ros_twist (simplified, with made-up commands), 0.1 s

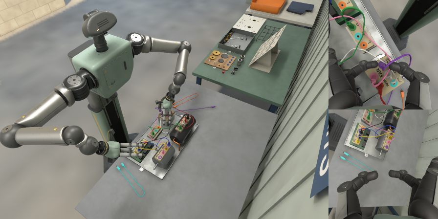R 431 -321 325, 24 52 -82, 81 36 47, 22, tips 0 -20 129, 23 103 129, 0 19 131, -23 102 129. L 321 130 108, -29 -32 -90, -81 58 6, 21, tips 0 20 129, 23 -102 129, 0 -19 130, -23 -102 129. Base. Camera 905 -640 1247, -38 54 -75, 84 55 -4

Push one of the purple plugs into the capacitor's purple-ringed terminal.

right_twist: {linear: {x: 0.000, y: 0.000, z: 0.000}, angular: {x: 0.00, y: 0.00, z: 0.00}}
right_gripper: {position: 0.022}
right_thumb: {thumb_x: 0.000, thumb_y: 0.000, thumb_z: 0.000}
right_index: {index_x: 0.000, index_y: 0.000, index_z: 0.000}
right_middle: {middle_x: 0.000, middle_y: 0.000, middle_z: 0.000}
right_ring: {ring_x: 0.000, ring_y: 0.000, ring_z: 0.000}
left_twist: {linear: {x: 0.011, y: -0.001, z: 0.008}, angular: {x: -0.63, y: 0.24, z: 0.18}}
left_gripper: {position: 0.021}
left_thumb: {thumb_x: 0.000, thumb_y: 0.000, thumb_z: 0.000}
left_index: {index_x: 0.000, index_y: 0.000, index_z: 0.000}
left_middle: {middle_x: 0.000, middle_y: 0.000, middle_z: 0.000}
left_ring: {ring_x: 0.000, ring_y: 0.000, ring_z: 0.000}
cmd_vel: {linear: {x: 0.000, y: 0.000}, angular: {z: 0.00}}
